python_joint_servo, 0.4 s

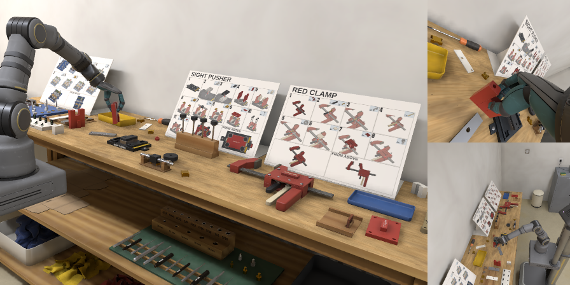R joints -30 21 -6 94 -45 60 94, 532 92 106, 5 -8 -100, 66 -74 9, 11, tips 13 27 104, 20 51 105, 6 51 105. Torso joints 493. Base. Camera -452 -1025 422, 81 52 -28, 56 -83 7
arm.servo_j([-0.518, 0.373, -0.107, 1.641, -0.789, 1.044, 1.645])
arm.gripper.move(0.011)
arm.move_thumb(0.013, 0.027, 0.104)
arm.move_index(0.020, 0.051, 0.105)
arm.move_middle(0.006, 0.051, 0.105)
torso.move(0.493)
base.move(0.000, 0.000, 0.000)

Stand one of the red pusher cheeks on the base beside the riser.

arm.servo_j([-0.548, 0.396, -0.163, 1.638, -0.774, 1.250, 1.864])
arm.gripper.move(0.000)
arm.move_thumb(0.014, 0.039, 0.100)
arm.move_index(0.019, 0.044, 0.103)
arm.move_middle(0.005, 0.044, 0.102)
